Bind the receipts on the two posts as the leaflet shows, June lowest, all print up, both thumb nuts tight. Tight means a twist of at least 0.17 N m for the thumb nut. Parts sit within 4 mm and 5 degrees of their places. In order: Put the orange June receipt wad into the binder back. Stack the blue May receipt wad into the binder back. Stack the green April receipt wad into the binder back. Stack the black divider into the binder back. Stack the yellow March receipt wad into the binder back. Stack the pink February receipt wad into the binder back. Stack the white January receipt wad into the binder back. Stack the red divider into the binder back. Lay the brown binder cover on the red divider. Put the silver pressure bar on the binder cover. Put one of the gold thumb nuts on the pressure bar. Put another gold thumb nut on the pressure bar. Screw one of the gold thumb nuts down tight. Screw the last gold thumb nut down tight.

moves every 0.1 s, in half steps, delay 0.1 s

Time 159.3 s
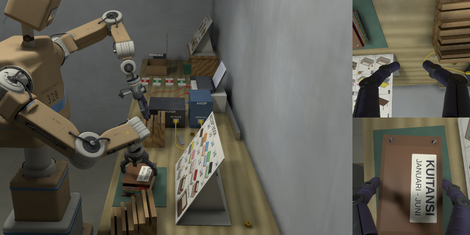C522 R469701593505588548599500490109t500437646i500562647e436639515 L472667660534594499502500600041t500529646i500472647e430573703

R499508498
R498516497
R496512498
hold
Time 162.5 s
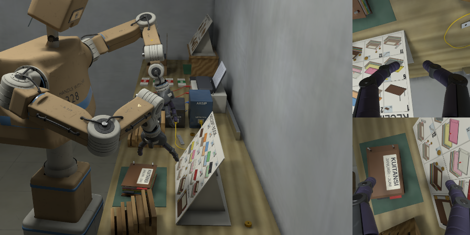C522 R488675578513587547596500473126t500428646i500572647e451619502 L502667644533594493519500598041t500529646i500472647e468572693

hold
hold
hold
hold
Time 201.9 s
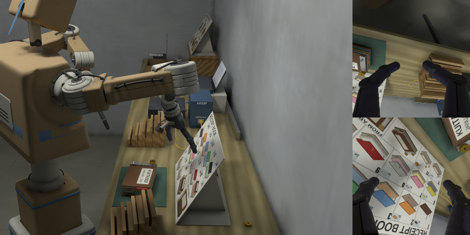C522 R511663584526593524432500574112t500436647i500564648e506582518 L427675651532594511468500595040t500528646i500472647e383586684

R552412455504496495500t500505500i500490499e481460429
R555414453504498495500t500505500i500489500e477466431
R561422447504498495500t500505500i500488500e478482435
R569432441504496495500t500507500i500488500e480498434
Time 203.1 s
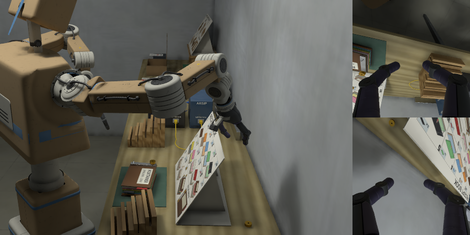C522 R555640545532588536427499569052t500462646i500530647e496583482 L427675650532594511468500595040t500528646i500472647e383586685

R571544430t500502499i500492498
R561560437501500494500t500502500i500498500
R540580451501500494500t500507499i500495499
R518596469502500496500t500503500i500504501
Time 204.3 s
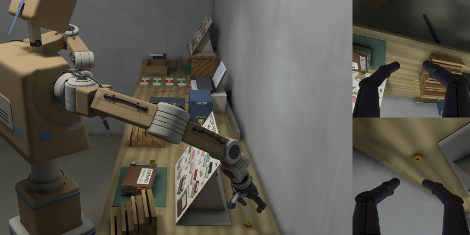C522 R568695526535585539426500567040t500471646i500527646e498602484 L427675650532594511468500595040t500528646i500472647e383586685

R485532506502500499500
hold
hold
hold
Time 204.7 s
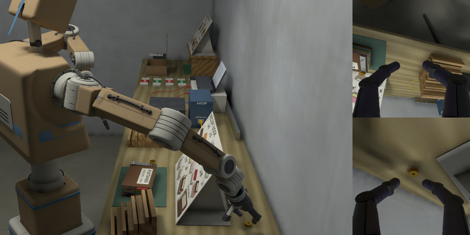C522 R565704527535585539426500567040t500471646i500527646e499607486 L427675650532594511468500595040t500528646i500472647e383586685

hold
hold
R497496502
R496494505
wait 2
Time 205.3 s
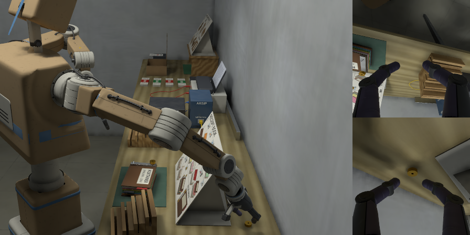C522 R565704528535585540426500567040t500471646i500527646e499606486 L427675650532594511468500595040t500528646i500472647e383586685

hold
R500514507
R505530514
R507532517
R506526515
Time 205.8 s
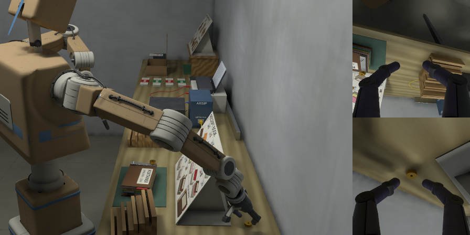C522 R566708530535585540426500567040t500471646i500527646e500611491 L427675650532594511468500595040t500528646i500472647e383586685

R506522513
R507518510
R502508506
hold
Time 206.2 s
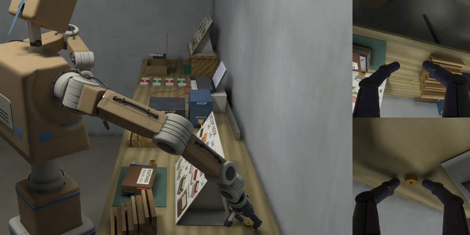C522 R568713532535585540426499567040t500471646i500527646e501614495 L427675650532594511468500595040t500528646i500472647e383586685

hold
hold
Rt500512500i500489500
hold
Rt500512500i500488500
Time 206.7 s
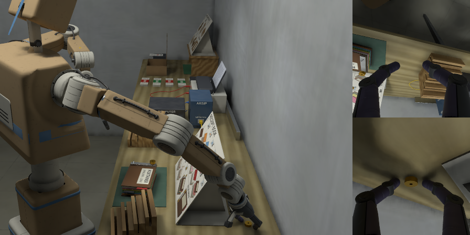C522 R568713532535585539426500567037t500473646i500526646e501615495 L427675650532594511468500595040t500528646i500472647e383586685

Rt500504499i500496499
Rt500506497i500492497
Rt500509496i500487495
Rt500505498i500492497
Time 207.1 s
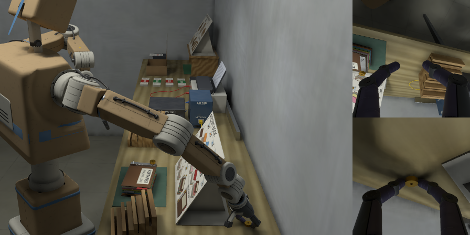C522 R568714532535585539426500567020t500482646i500519646e501615495 L427675650532594511468500595040t500528646i500472647e383586685

Rt500503499i500493498
hold
hold
Ri500494498
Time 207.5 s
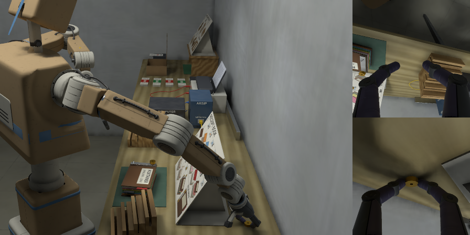C522 R568714532535585540426500567020t500482646i500518646e501615495 L427675650532594511468500595040t500528646i500472647e383586685

hold
R497492499
R497484499
R492466496
R490446492
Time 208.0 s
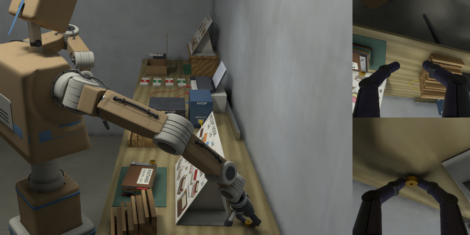C522 R568712532536585540426500567020t500482646i500518646e501614495 L428675650532594511468500595040t500528646i500472647e383586685

R497418488t500505498i500493497
R505398489500496500500t500506498i500491497
R516388492500494500500i500490496
R524388496500494500500t500508498i500488496
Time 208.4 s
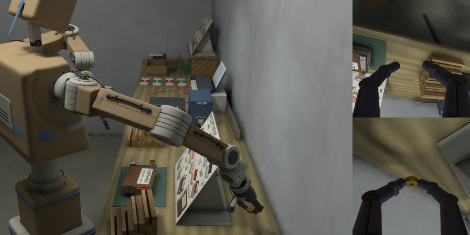C522 R569695530536585540425500566020t500482646i500518646e499604486 L427675650532594511468500595040t500528646i500472647e383586685

R523386499498494501500t500509497i500486495
R520386501498494501500t500510496i500485494
R507386510500494500500
R490390521501494502500t500510496i500484494
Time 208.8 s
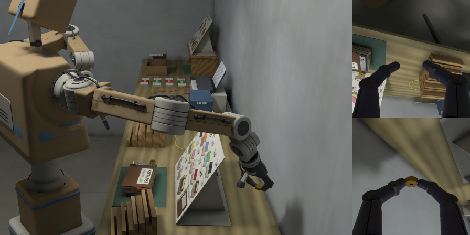C522 R574669530534584541422501563018t500483646i500518646e498594483 L428675650532594511468500595040t500528646i500472647e383586685

R469398536499492503500
R452406547498492501500
R439416556500494500500
R429428560500494500500e493478493
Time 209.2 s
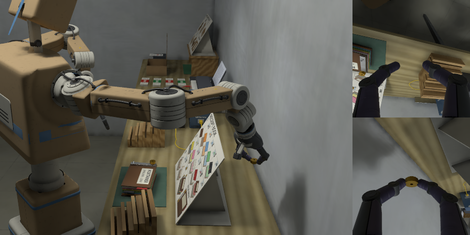C522 R567652537532585543419501559018t500483645i500518646e497590481 L427675650532594511468500595040t500528646i500472647e383586685

R427434559499494503500e498472504
R424434563499492503500e501472509
R423442564499492503500e503474512
R417454566501492502500
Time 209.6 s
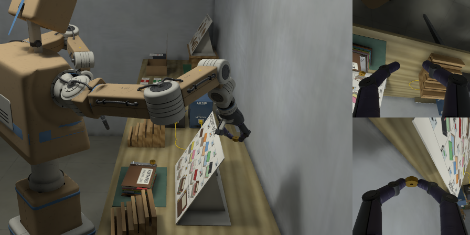C522 R552639550530585544417501555018t500483645i500518646e495586480 L427675650532594511468500595040t500528646i500472647e383586685

R412474567501492502500
R409494566500492500500
R409516566499490503500
R413534561499490503500
